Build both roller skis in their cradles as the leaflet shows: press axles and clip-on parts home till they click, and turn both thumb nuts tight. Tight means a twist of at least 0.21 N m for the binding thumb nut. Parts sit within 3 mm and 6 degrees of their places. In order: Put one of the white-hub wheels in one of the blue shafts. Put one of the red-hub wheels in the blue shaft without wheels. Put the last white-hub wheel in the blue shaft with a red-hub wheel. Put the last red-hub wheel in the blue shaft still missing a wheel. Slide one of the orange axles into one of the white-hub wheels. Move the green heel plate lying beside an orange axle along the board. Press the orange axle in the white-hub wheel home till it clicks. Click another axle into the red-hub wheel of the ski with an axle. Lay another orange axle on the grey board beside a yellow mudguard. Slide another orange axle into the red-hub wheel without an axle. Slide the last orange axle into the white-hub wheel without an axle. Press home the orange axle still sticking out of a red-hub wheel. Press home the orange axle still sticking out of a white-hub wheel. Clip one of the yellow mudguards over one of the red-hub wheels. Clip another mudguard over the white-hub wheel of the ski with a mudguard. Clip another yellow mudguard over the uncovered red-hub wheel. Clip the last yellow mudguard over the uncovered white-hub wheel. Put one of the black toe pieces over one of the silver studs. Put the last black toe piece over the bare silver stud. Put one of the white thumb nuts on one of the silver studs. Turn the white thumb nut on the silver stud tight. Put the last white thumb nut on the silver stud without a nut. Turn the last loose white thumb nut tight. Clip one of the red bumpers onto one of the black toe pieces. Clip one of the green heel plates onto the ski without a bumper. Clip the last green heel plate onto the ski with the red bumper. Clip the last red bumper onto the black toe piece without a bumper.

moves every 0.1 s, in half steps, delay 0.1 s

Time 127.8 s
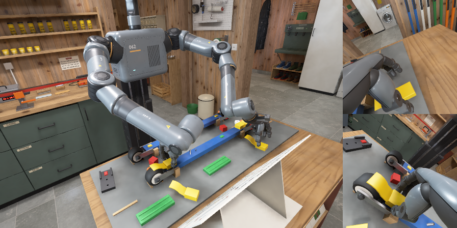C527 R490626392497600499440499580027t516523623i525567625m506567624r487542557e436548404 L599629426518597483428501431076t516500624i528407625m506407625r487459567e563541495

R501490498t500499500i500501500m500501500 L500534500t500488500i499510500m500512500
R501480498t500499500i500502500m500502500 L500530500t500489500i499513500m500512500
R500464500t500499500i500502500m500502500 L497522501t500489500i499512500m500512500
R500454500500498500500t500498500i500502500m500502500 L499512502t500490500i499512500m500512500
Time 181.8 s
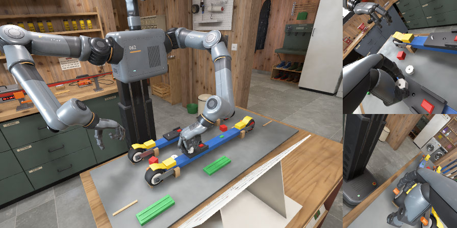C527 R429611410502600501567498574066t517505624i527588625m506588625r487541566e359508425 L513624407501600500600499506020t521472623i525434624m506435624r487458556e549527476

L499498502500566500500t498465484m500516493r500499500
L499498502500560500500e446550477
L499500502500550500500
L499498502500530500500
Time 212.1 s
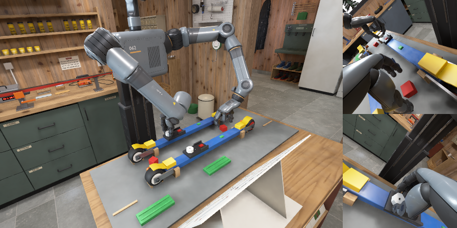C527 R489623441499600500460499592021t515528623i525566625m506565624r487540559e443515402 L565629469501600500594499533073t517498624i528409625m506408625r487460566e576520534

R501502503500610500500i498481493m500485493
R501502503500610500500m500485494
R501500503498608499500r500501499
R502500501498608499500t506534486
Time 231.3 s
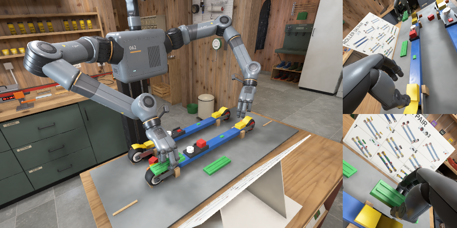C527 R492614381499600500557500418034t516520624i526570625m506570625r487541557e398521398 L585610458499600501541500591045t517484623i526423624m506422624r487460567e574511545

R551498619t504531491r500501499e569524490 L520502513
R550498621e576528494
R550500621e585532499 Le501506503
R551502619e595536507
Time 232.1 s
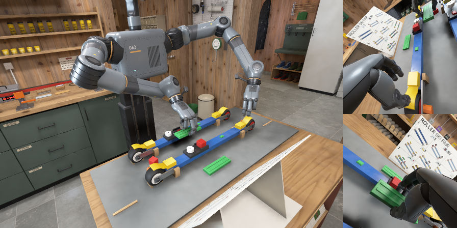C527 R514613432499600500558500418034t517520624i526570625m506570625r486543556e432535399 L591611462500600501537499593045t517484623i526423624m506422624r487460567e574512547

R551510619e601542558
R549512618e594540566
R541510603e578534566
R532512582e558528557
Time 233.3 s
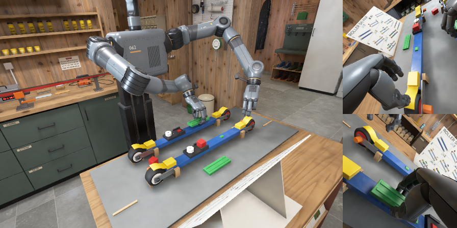C527 R530623470499600500558501418034t517520624i526570625m506570625r486543556e463550420 L591611462500600501537499593045t517484623i526423624m506422624r487460567e574512547

hold
hold
R497498501
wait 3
R501502498499498497500
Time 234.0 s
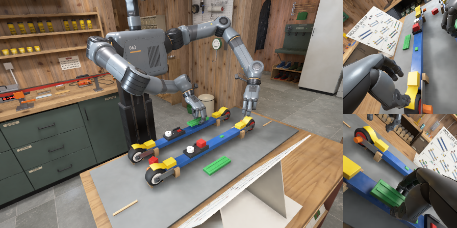C527 R530623470499600500558501418034t517520624i526570625m506570625r486543556e463550420 L591611462500600501537499593045t517484623i526423624m506422624r487460567e574512547

R502506497
R502508497499498497500
R499510497
R498512499
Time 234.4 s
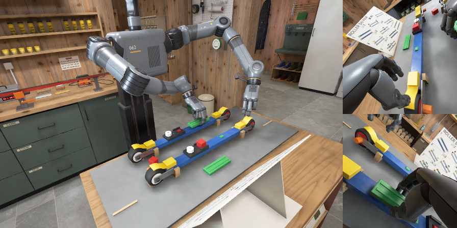C527 R530624470501600500559499419034t517520624i526570625m506570625r486543556e463550420 L591611462500600501537499593045t517484623i526423624m506422624r487460567e574512547

R499512502
R499514502
R500518500
R500522500
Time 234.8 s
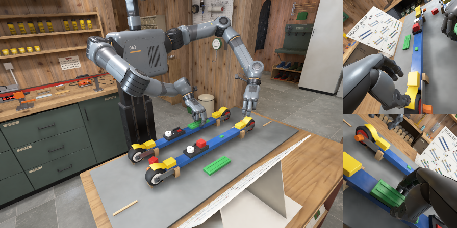C527 R530627470501600499559499419034t517520624i526570625m506570624r486543556e462551421 L591611462500600501537499593045t517484623i526423624m506422624r487460567e574512547

R498530499
R498530499t504537488i498480494m500482494
R498524499t504539486i498479493m500481493
R498510499t504540485
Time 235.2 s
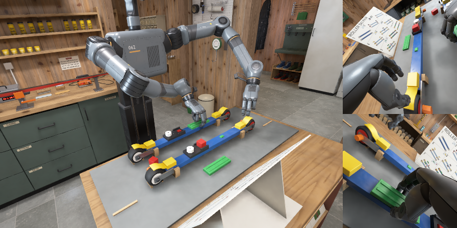C527 R530628470502600499559498419033t516519624i526569625m506569624r486543556e462552421 L590611462500600501537499593045t517484623i526423624m506422624r487460567e574512547

R498498499e502492497
R500496500
hold
Rt505539486i498480494m500482493
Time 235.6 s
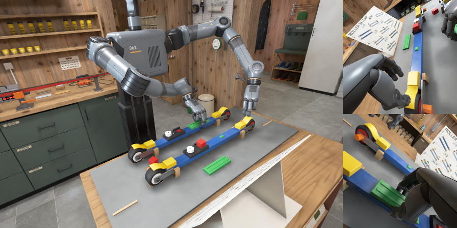C527 R530627470501600499559499419033t516519624i526569625m506569624r486543556e463551421 L591611462500600501537499593045t517484623i526423624m506422624r487460567e574512547

Rt504537488i498481495m500483494
Rt503528493i499486497m500487496 L500498500t500503500i500497500m500497500
R497496501t501510499i500495499m500495499 L500494500t500509500i501491500m500491500
R497492501t500499500i500500499m500500499 L496488495500498500500t500514500i501486500m500486500
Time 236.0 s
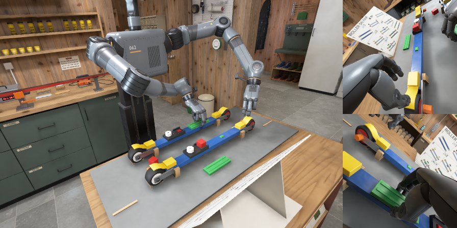C527 R530627470501600499559499419034t516519624i526570625m506570624r486543556e463551421 L591611462500600501537499593047t517485623i526422624m506421624r487460567e574512548

R500486500t500499500i500501500m500501500 L484490480500490500500t500516500i501484500m500485500
R498476499t500499500i500502500m500502500 L470492463500482500500m500489500
R495466497501498498500t500499499i500502500m500502500 L452496439500474500500
R490464490501492498500t500495499i501505500m500506500r500499502 L439500420500466500500
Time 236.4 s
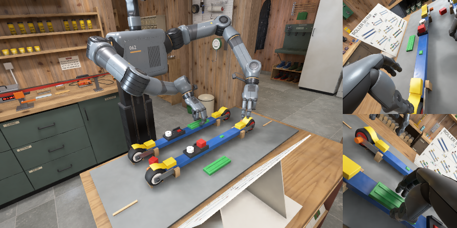C527 R530624470501600500559499419038t516517624i526571625m506571624r486543556e462550420 L587609456500600501528499596080t517501623i528405625m506405624r487460567e574511547

R473472467503474499500t500493499i501510500m500511500r500499505 L430504408500460500500
R453482444504456497500m500509500r500499505e426442423 L426504402498460499500
R431486423507438495500t500497500r500499505e383418406 L425506404498460499500
R416486412510426494500t501500501r500499505e343412411 L428510407500460500500
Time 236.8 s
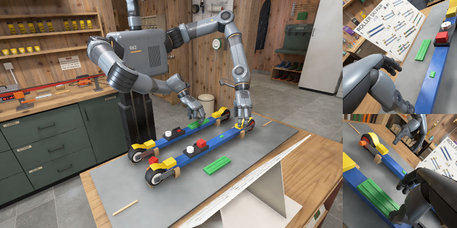C527 R523618462503600502576499435054t516511623i527581625m506581625r487542561e454543410 L572610437499600500500500600082t517503623i528404624m506404624r487460567e574505531

R409488408511420497500r500499505e326408434 L433514415501462498500
R411492409512420500500e336410466 L436516421499464497500e449480378
R413496409513420501500t500501500e365410492 L437520419499462497500e451504391
R415500410513418501500e416406508 L434524413499460497500e454526401
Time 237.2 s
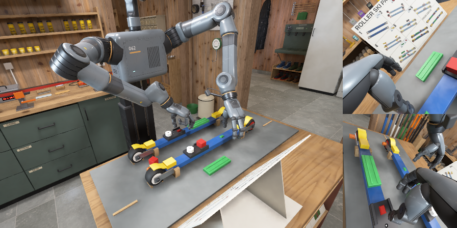C527 R504616443502599511599500488054t517511624i527582625m506582624r487541566e420524396 L558613419500600500472500596082t517503623i528404624m506404624r487460567e565498503

R418506409512420502500 L435530416501462498500e458546415
R418506404511420504500 L441530421500466500500e466558433
R419508403510420506500e525466505 L455526441498474499500e477556455
R421514408509422509500e520508497 L470524463498482499500e489550474
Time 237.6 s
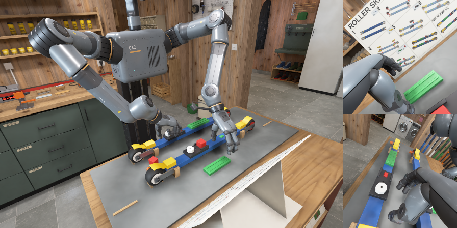C527 R486617424493598518589498546054t517512624i527582625m506582624r487541566e409507398 L545618402501600500448500585082t517503623i528404624m506404624r487460567e556505485

R431518423506434510500e516532493 L486518483e500540491
R446522440504448509500e514540492 L496516495500498500500e504530500
R467530465502468508500e511544492 L499510502e505518503
R485536485e506544494 L499504502e503510502
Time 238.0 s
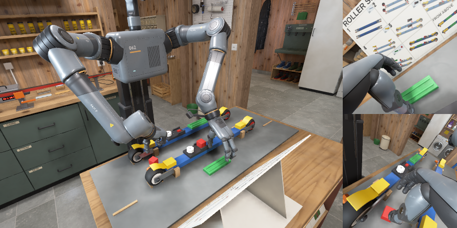C527 R473621409481597516561499579054t517512624i527582625m506582624r487541566e412511397 L542622398501600500443500582082t517503623i528404624m506404624r487460567e555514482

R497534496499496502500e502534497
R499524497e501522498
R500512500e498516499
Re496506500
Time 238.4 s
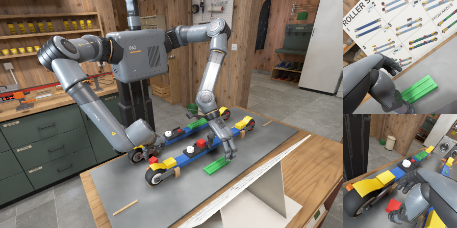C527 R471627408480597515558499581054t517512624i527582625m506582624r487541566e412519396 L542622398501600500443501582082t517503623i528404624m506404624r487460567e555515482

hold
hold
L497522498t500496500i500504500m500503500e503528499
Re500502500 L493546496t500490500i499509500m500509500e504554497
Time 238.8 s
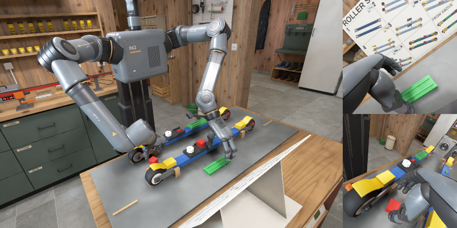C527 R472627409480597515558500581054t517512624i527582625m506582624r487541566e412519396 L542623398501600500443501582082t517503623i528404624m506404624r487460567e555515482

L494560499t500487500i499513500m500512500e498560495
L498558499t500496500i500501500m500503500
L500548500500500500500t500489500i500506500m500505500r500500499
L500532500t500498500i500503500m500502500r500500501
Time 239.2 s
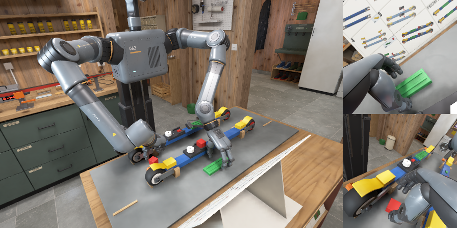C527 R472627408480597515558500581054t517512624i527582625m506582624r487541566e411520396 L541635398501600500443500582063t517492623i527413625m506413624r487460567e555526481

L499516502t500493500i500504500m500504500r500500499
Lt501479497i499511499m500512498r500500498
Lt500498500i500502500m500501500r500500499
Lt500505500i500499500m500500501r500500501
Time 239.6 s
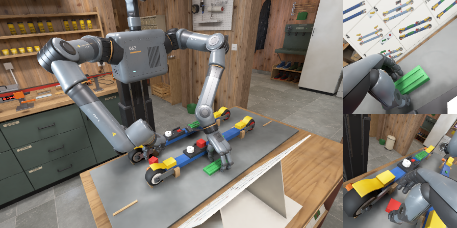C527 R472627409480597515558500581054t517512624i527582625m506582624r487541566e411520396 L541638398501600500443500582041t517479623i526421624m506421624r487460565e554530481

Lt499513501m500496501
L500500500t500502500i500501500m500501500
Lt500491500i499509500m500507500
L500502500t500487500i499512500m500512500
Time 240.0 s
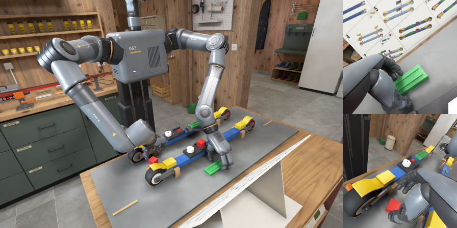C527 R472627409480597515558500581054t517512624i527582625m506582624r487541566e411520396 L541638398501600500443500582051t517487623i527419624m506419624r487460567e554530481

L502504501t500488500i499512500m500512500
Lt500499500i500501500m500502500
Lt501485497i500506499m500505498r500500498
L499502502t503470490i499512496m500511495r500500497
L500496500t504463486i499518495m500516494
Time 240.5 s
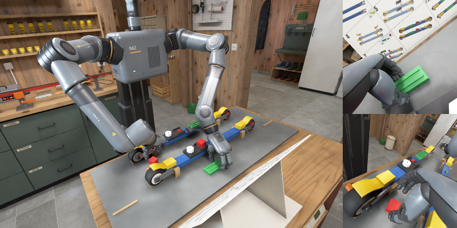C527 R472627409480597515558500581054t517512624i527582625m506582624r487541566e411520396 L541638398501600500443500582036t517480624i526427625m506426625r487460567e554530481

L500486500t504465487r500500497
L500468500t504464486i498521494m500519493r500500497
L500450500e506460501
L499436502r500500497
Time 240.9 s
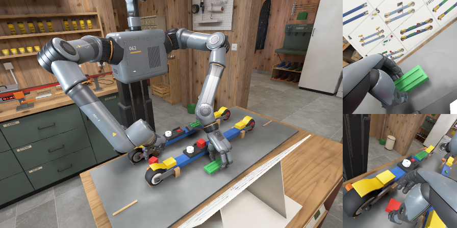C527 R472627408480597515558499581054t517512624i527582625m506582624r487541566e411520396 L541635398501600500443500582033t516477623i526427624m506426624r487460563e555528482

L499424502t505464486
L505428516e515438522
L512436536r500499497e519440531
L523452565e531448551
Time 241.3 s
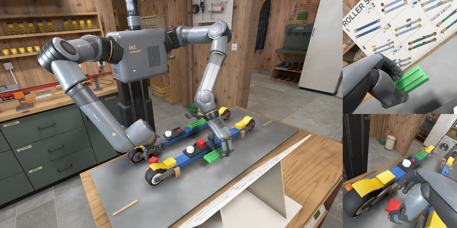C527 R472627409480597515558499581054t517512624i527582625m506582624r487541566e412520396 L541621399501600500443501582033t516477623i526427624m506426624r487460560e558516485

L533468594e546464578
L537486610e557494603
L540502618t506464486r500499499e554512612
L536514604e544524607
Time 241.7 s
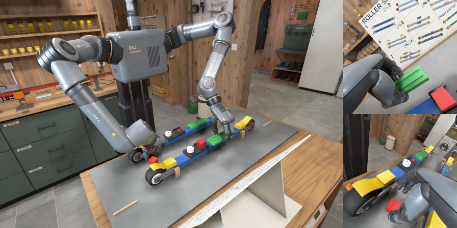C527 R472627408480597515558499581054t517512624i527582625m506582624r487541566e411520396 L548613417501600500443501582033t516477623i526427624m506426624r487459557e567509501

L528518582
L516526550501500498500
L506532522
L503532506
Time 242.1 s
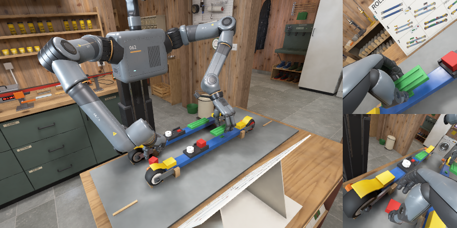C527 R472627409480597515558500581054t517512624i527582625m506582624r487541566e412520396 L554617435501600500443501582033t517477623i526427624m506426624r486458556e574513518

L502524501
L500514500
hold
hold
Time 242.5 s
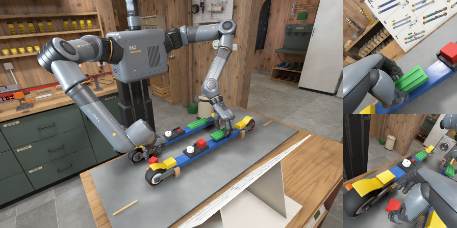C527 R472627408480597515558499581054t517512624i527582625m506582624r487541566e411520396 L554622435502600500443501582033t517477623i526427624m506426624r486458556e574517517

hold
R498514499502502501500t500501500i500499500m500499500 L496502503502498501500
R498530499i500500499m500499500e499530497 L497508505503496502500
R498538499t500510499i500495499m500495499r500500499 L498510503
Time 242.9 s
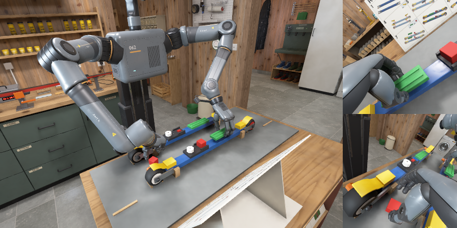C527 R472628409479597516559499581054t517512624i527582625m506582624r487541566e412521396 L554622436501600501443500582033t517477623i526427624m506427624r486458556e574517517

R498536499t500502500i500498500m500498500r500500501 L500510500
R500528500t500507499i500496500m500497499r500499500 L500510500
R500520500t501519496i499489499m500490498r500500498 L499512502
Rt500503500i500498500m500499500r500499500 L499516502
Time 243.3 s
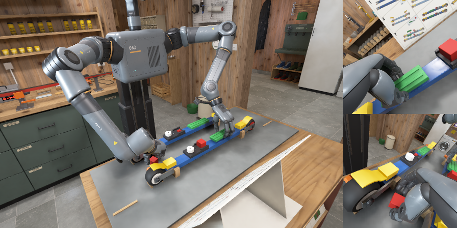C527 R471635408479596516559499581045t517517623i526578625m506579624r487540567e413527396 L554625436501600502442499581033t517477623i526427624m506427624r486458556e574519516

R499502502t500495501i500502500m500501501r500500501 L500518500
Rt500487502 L499522502e497512489
Rt500492501 L499526502e498510487
Rt500497500 L499526502e499514493
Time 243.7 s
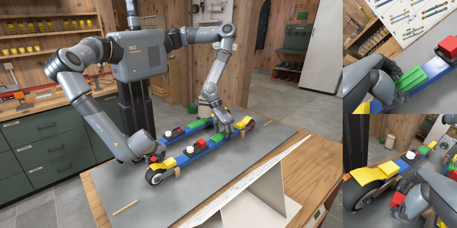C527 R471636409479597516559499581042t517518624i526577624m506577624r487540567e413528396 L554627436501600501442500581033t517477623i526427624m506427624r486458556e574520515

L498524503e500510496
L498510503
L498496503
L498494503
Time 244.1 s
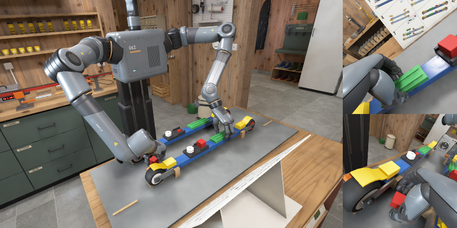C527 R471637409479597516559499581046t517516624i526578624m506577624r487540567e413528396 L554627436501600501442500581033t516477623i526428624m506427623r486458556e574520515

hold
hold
hold
hold
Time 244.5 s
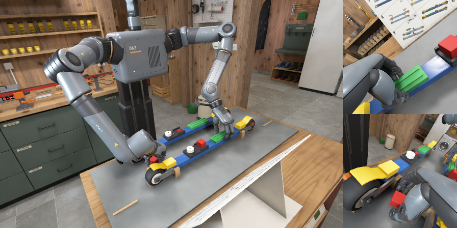C527 R471637408479596516559499581046t517515624i526578624m506577624r487540567e413528396 L554627436501600502442499581033t517477623i526427624m506427624r486458556e574520515

hold
R499500502
hold
Lt504463486i498520495m500518494r500499500
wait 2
R499502502t500506500i500495500m500495500 L497494501t502481495i499510498m500510497
Rt500512500i499489500m500489500 L497490501t500501500i500501500m500501500r500501500
Rt500512500i499489500m500488500 L497482501t500501500i500499500m500499500
